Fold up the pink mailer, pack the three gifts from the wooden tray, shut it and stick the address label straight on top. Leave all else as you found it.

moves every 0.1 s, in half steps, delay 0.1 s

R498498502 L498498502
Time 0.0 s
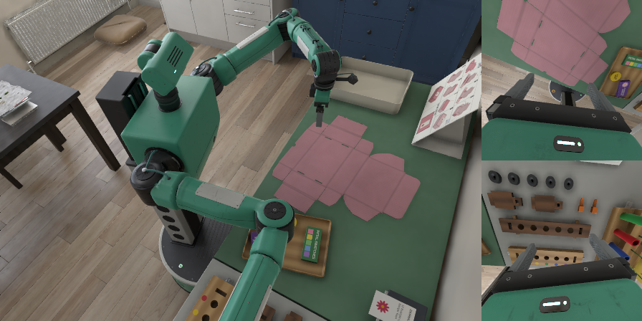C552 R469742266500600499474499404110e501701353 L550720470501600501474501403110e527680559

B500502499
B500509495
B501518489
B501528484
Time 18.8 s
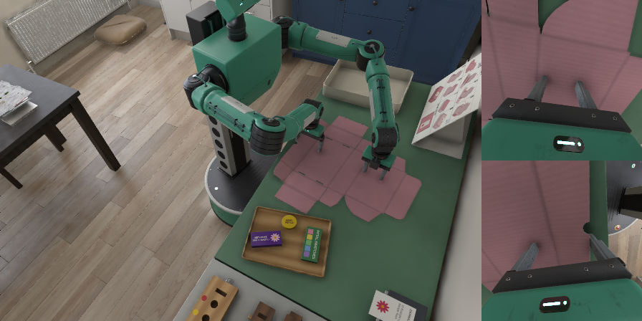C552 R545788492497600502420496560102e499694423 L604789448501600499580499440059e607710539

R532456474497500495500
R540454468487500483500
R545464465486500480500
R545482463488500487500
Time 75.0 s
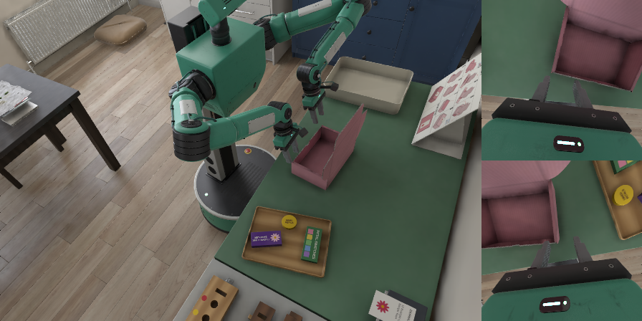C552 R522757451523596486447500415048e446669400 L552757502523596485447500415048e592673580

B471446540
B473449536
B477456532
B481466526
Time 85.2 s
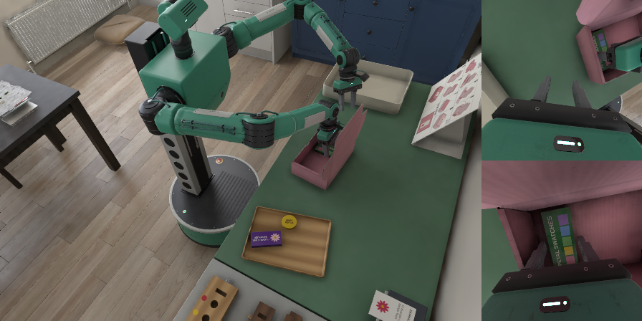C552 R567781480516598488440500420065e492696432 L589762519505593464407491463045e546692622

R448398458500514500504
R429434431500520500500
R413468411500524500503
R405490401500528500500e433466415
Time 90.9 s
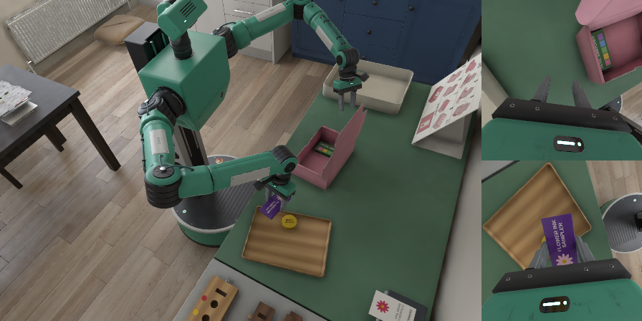C552 R504762403486598484423500563054e429684376 L588762519505593464407491463045e546693622

R531498564500430498500e543496518
R533498565500432500500e547496521
R536496569502430500500e550498523
R539496572502430500500e550502523
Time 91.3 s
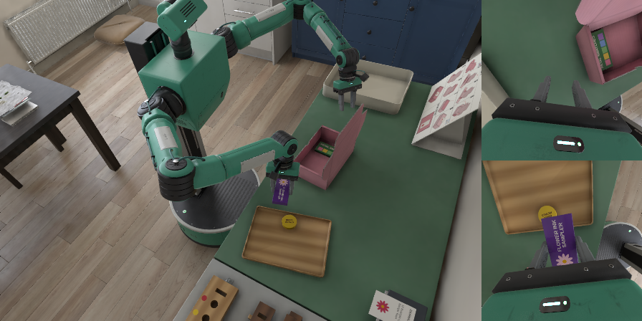C552 R511762416496598479401500517054e438682379 L588762519505593464407491463045e546693622

R546498578500430498500e557504529
R557500586500432498500e569502540
R570502593500436500500e581502551
R581502596500444500500e586508558
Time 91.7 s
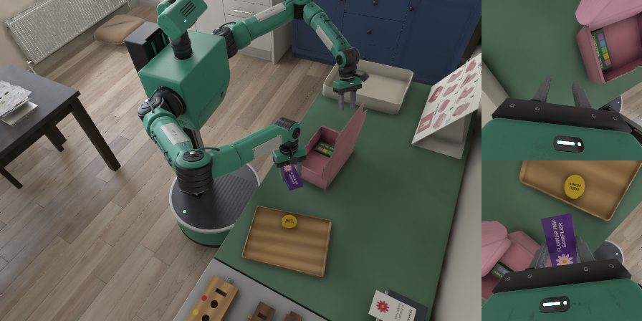C552 R522762433507598480406500466054e450682386 L588762519505593464407491463045e546693622

R587504597500452498500e588514566
R590506596502458498500e586518574
R590506594502462498500
R590504594500464498500
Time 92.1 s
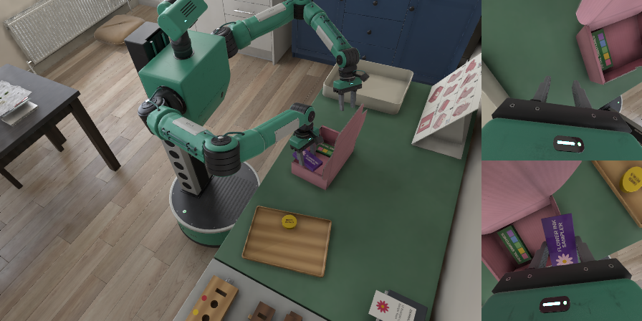C552 R540763453513598484425499434054e468684400 L589762519505593464407491463045e546693622

R570502573500472498500
R533500536500486498500
hold
hold
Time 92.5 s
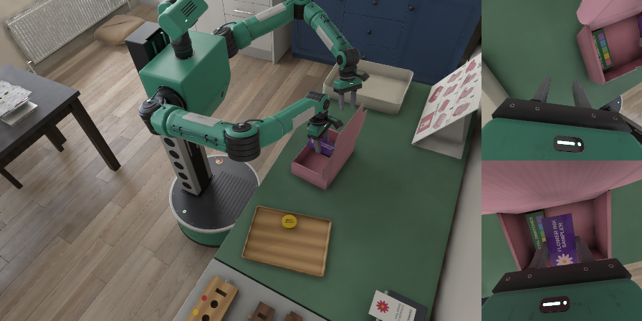C552 R555764468516598487440499420054e480688413 L589762519505593464407491463045e546693622

hold
hold
R509538496
R515578489
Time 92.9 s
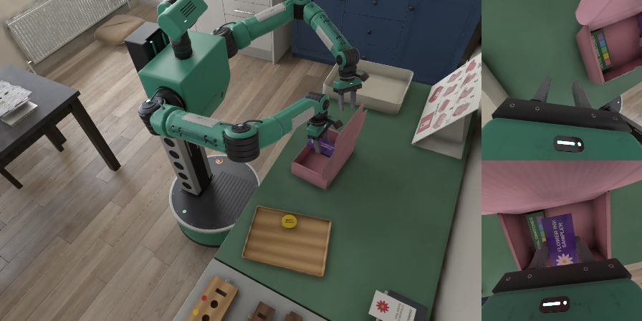C552 R555764468517598487439500420054e480688412 L588762519505593464407491463045e546693622

R510600490
R503594497500500500500
R498570502
R496542499500500500510
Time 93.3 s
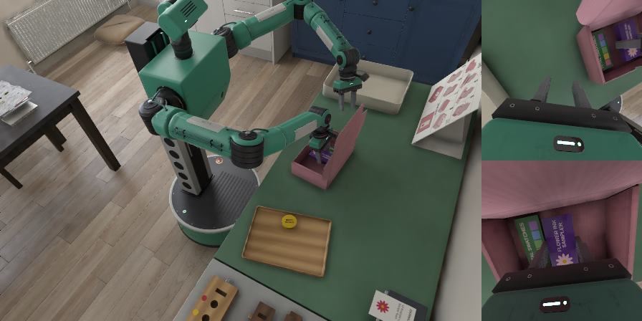C552 R557783466516598487439500421054e483699414 L589762519505593464407491463045e546693622

R496518499
hold
hold
hold
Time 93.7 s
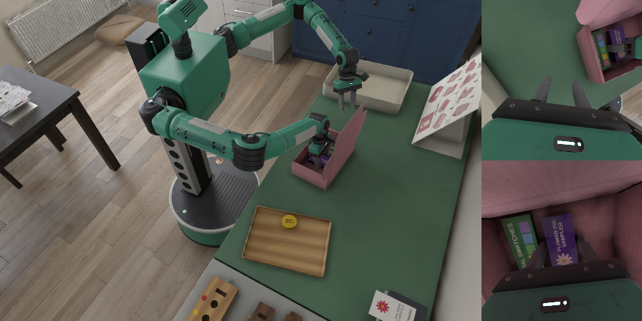C552 R557789467516598487439500421064e484703415 L588762519505593464407491463045e546693622

hold
hold
hold
R497496497
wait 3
R496448501
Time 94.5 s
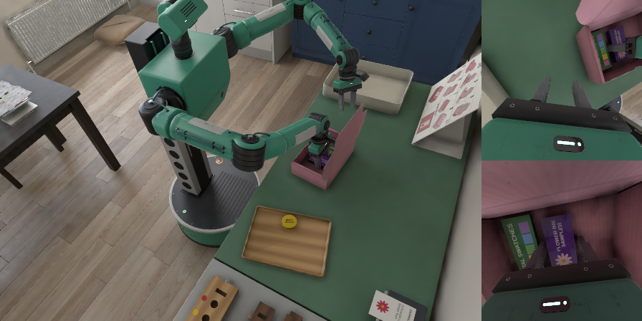C552 R557789466516598487439500421064e483702415 L588762519505593464407491463045e546693622

R490398498e490438492
R475380484498502498500
R452398467500506500505
R431434442500510500500
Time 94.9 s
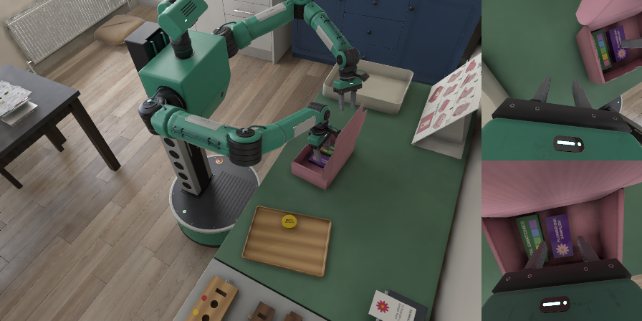C552 R555772465516598487439500421064e480692412 L589762519505593464407491463045e546692622

R416466424500514500505
R408486414500516502500
R407492412500516502504
R409496410500520500500e411490431
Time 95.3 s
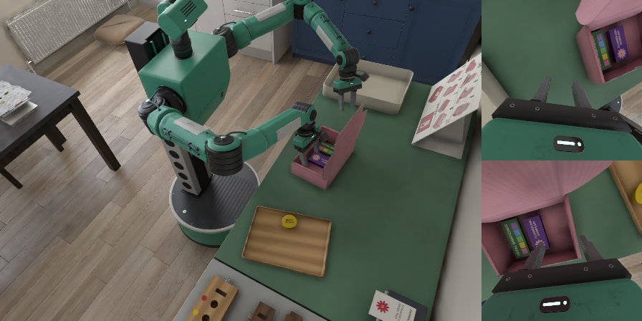C552 R539763451515598486432500427072e466684397 L588762519505593464407491463045e546692622

R417496404500530500500
R435498397500544502500
R456500394500558502500
R475504398500564502500
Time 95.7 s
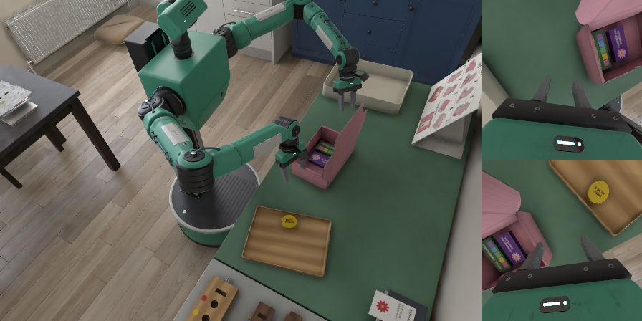C552 R522762431512598483418500443076e447683383 L588762519505593464407491463045e546693622

R488504405500566502500e474506486
R493510410500566500500e482506490
R491520410498564500500
R481552420498548500500
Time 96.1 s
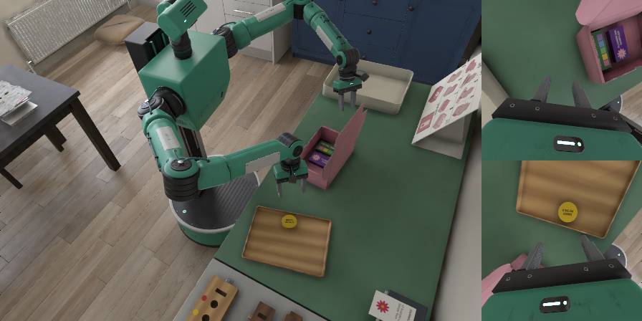C552 R519763411502598480401500488076e439685379 L588762519505593464407491463045e546692622

R473576435500528500500
R480556463500512500500
R492518488
R498498502
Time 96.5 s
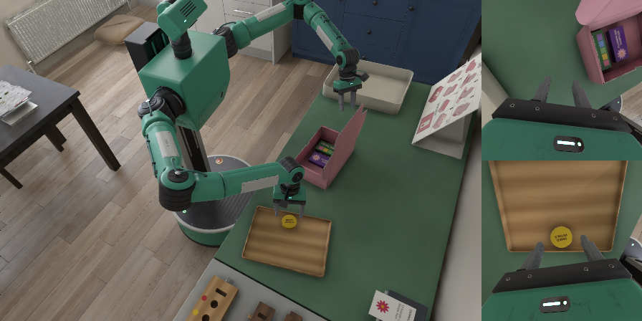C552 R515776397497598480401499513076e434691376 L588762519505593464407491463045e546692622

hold
hold
hold
R500500500
hold
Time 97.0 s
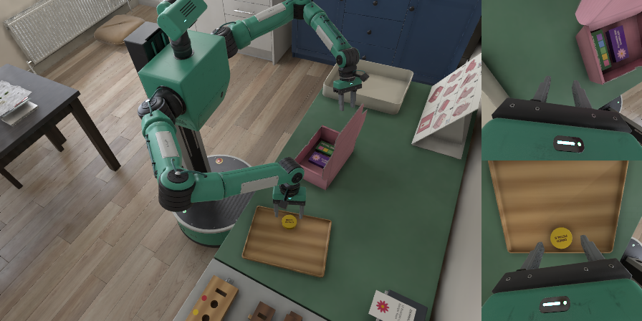C552 R515776397497598480401499513076e434691376 L588762519505593464407491463045e546692622

hold
R498498502
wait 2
R498532498
R501564496500500498500
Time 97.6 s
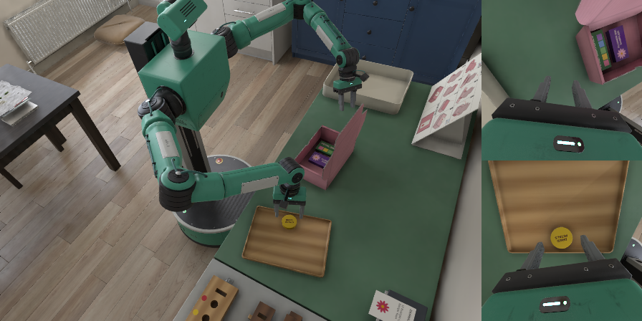C552 R515776397497598479401500512076e434691376 L588762519505593464407491463045e546692622

R498566498
R498546500500500500476e517516506
R498522502e513506505
R500504502
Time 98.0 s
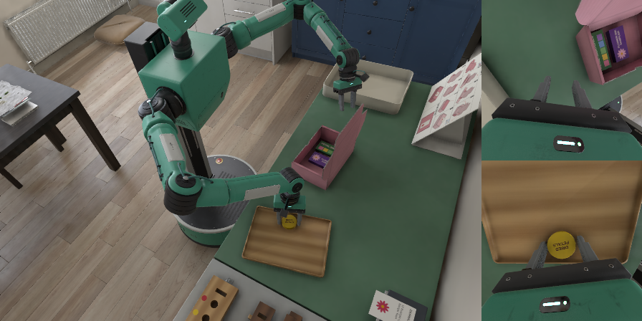C552 R515789396497598480401499513055e437697376 L588762519505593464407491463045e546693622

hold
R498492500
R498450500
R499404504
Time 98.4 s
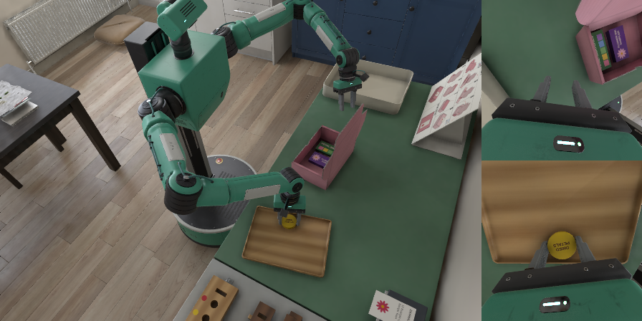C552 R515787396497598480401499513055e437697377 L588762519505593464407491463045e546692622

R501384523
R502394546500498500500
R506424577e530460521
R510456603500498500500e551468530
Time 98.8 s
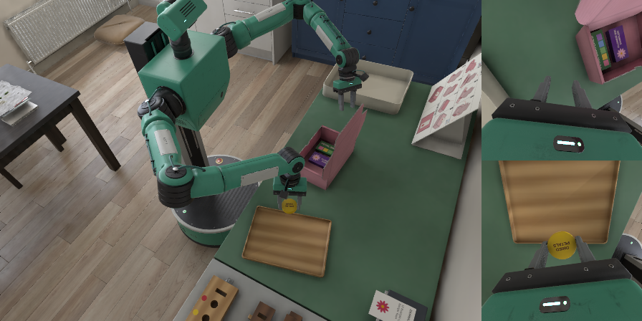C552 R516765403498598480401500512055e435688377 L588762519505593464407491463045e546692622

R515480616500498500500e568480537
R521492617500498500500
R532500616500498500500
R543502610500498500500
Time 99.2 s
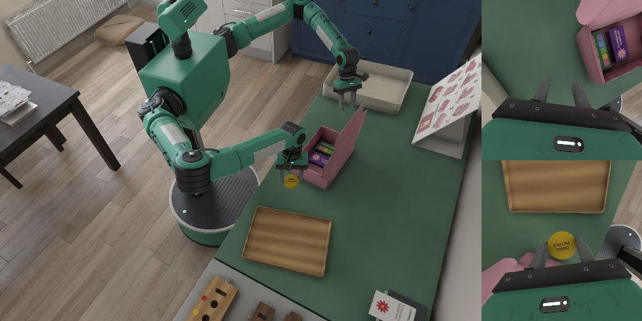C552 R520762427498598479401500510055e447682384 L588762519505593464407491463045e546693622

R559504605
R568508599e592508576
R573508594e588510583
R569506585
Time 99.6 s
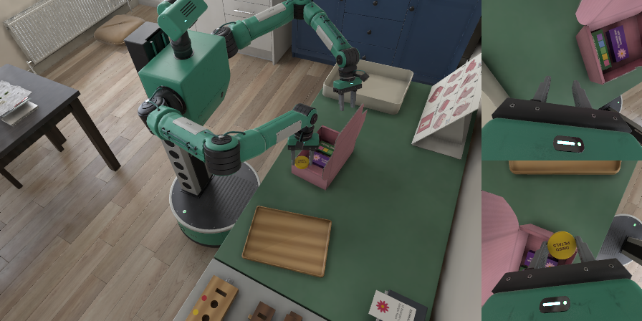C552 R534763449498598479400500510055e466683398 L589762519505593464407491463045e546692622

R544504553502498498500
R515500518
hold
hold
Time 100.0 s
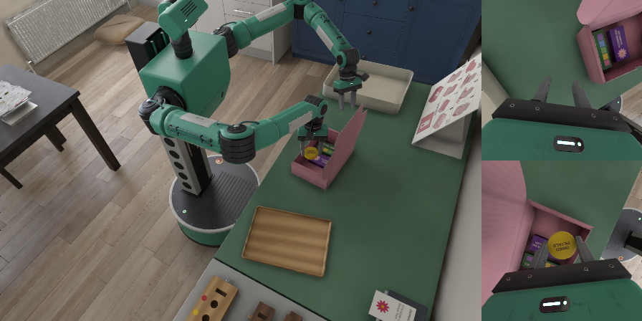C552 R542764459498598480400500509055e477685409 L589762519505593464407491463045e546692622

hold
hold
R508536490498500500500
R515576481
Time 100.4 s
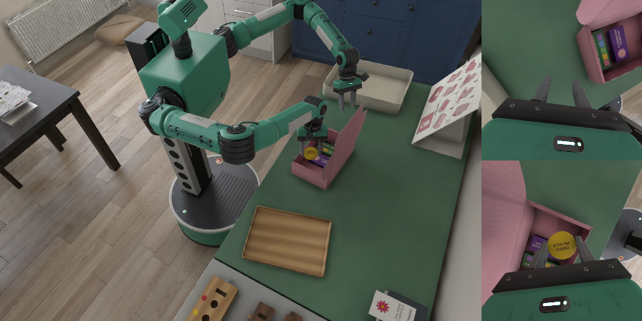C552 R542764458498598480400500509055e477685409 L588762519505593464407491463045e546692622

R512600484
R504594493
R498570500
R496542499500500500509
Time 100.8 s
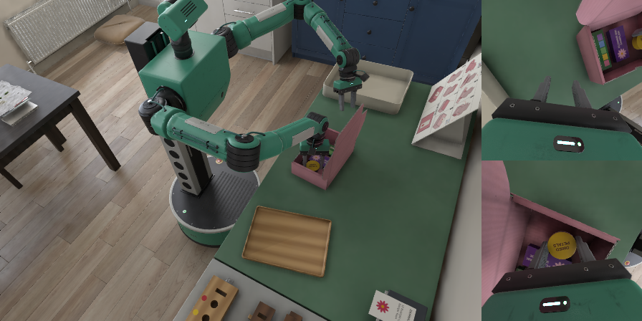C552 R544785456498598479400500509055e480696410 L589762519505593464407491463045e546692622

R496518501
hold
hold
R498498498
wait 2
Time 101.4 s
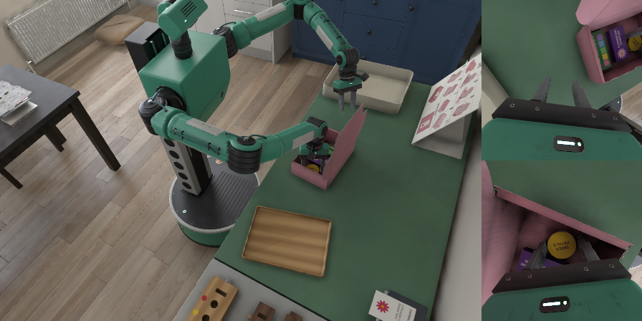C552 R544789456498598479400500509064e480700410 L588762519505593464407491463045e546692622

hold
R496446501 L509482488494518499500
R490396500500500498497e486438491 L520468476488534497500
R476378487505504497500 L524460473486542497500
R456396468511508496492 L524462473486542497500
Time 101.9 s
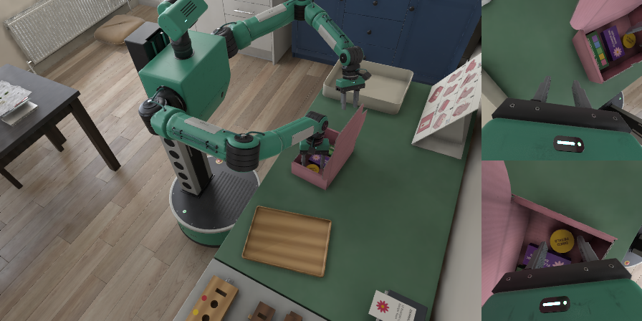C552 R544778456499598479400500509061e479693409 L591759516501592460404490475045e547694621

R437430441517514496500 L525460471486542497500e516508463
R425462422522518493493 L523462470486542497500
R428474410529524490500 L524460473486542497500
R445468408533526489500 L524462475486542497500
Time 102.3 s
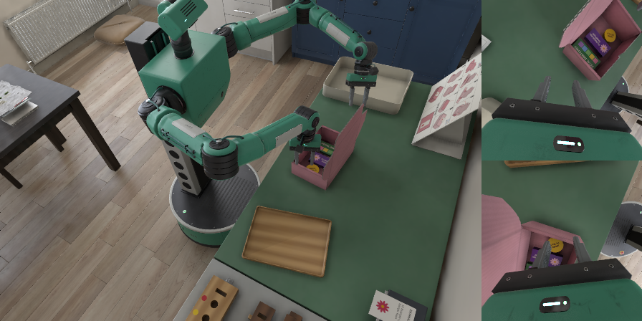C552 R532762445501600490402503518046e461685393 L596751511488587452401491507045e550695614

R484448413538530486500 L524462475486542497500
R524430421542532485500 L522464474486540497500
R553420428542534485500e454512478 L523466472486540497500
R565422437540532486500e483506492 L517472469486540497500
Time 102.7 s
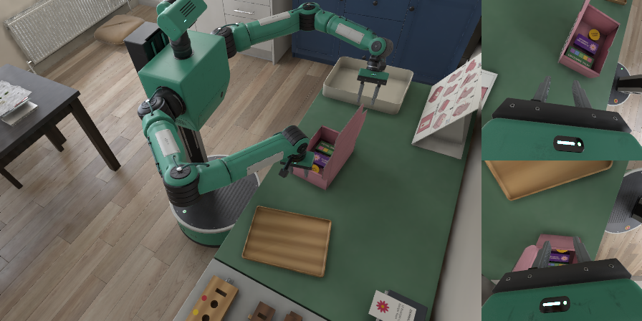C552 R528752427513598516408505540046e438690378 L602743505474583450408494538045e553698603

R576442463536528487500 L501488459488532497500e515504423
R574470488529524488500 L488504454492522498500
R547488502516514493500 L486506470497512497500
R516494503 L492502490
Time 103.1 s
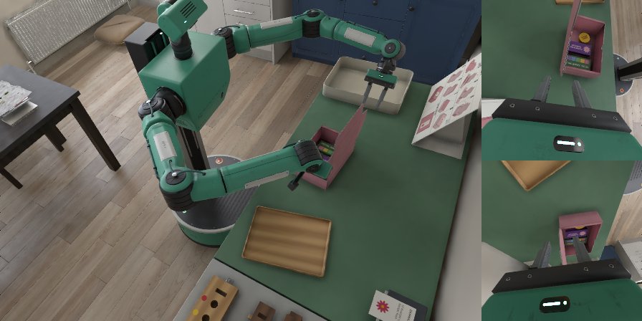C552 R543740418527589537419500559046e437692377 L603741497463579451419499559045e556699590

hold
hold
hold
hold
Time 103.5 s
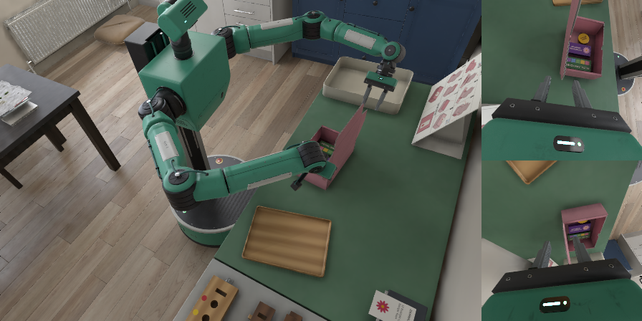C552 R545740418529588538420500560046e438693377 L602741495463579451420500560045e556700589

hold
hold
L497498503
R498498502
hold
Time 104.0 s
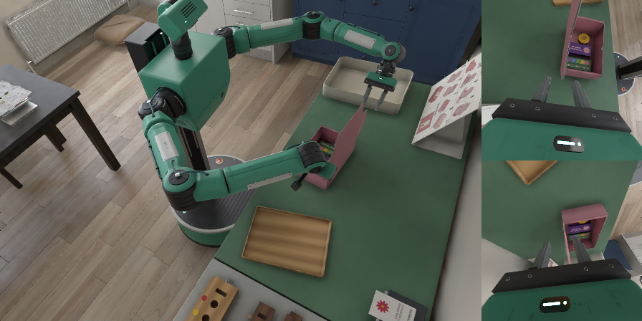C552 R545740418529588538420500560046e438693377 L602741495463579451420500560045e556700589

hold
R503532521502506498494 L478526481500500502496
R509562541502510498476 L461550463500498502477
R510560537 L465550464
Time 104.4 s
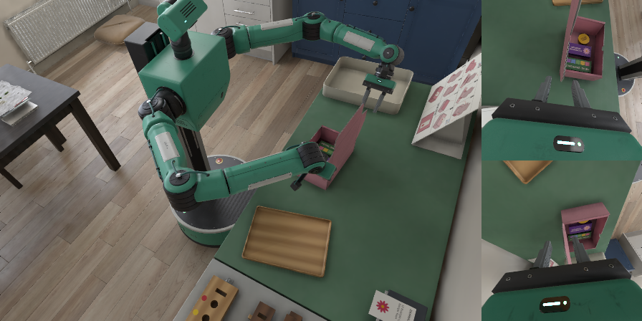C552 R546744421530587538422500562031e438694377 L599745493462579451420499560031e556701589

R510536521500502500478 L480530479500498500478
R504514509 L488512491500500500500
R499504504
L495502497
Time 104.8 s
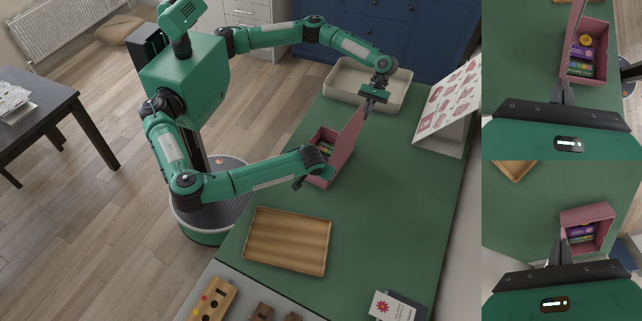C552 R548751424531587538423500564003e441697378 L596750489463579450419499559002e556705589

R499504504500504500500 L495502497500496500500
R491504512500526500500 L485502503502474500500e497488534
R483504521500550500500 L476502507502450500500
R481504529500562500500 L467502509500438500500
